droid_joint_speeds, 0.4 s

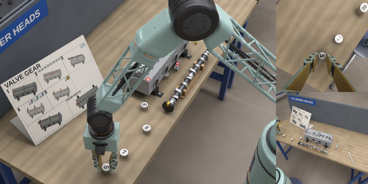R joints -36 40 110 0 30 102, 616 424 45, 0 0 -100, -91 -41 0, 33. Torso joints 120. Camera 59 1106 1438, 35 -58 -74, -86 -51 0

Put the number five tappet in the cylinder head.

[0.14, -0.15, 0.07, 0.00, 0.07, -0.58, 0.87, 0.000]
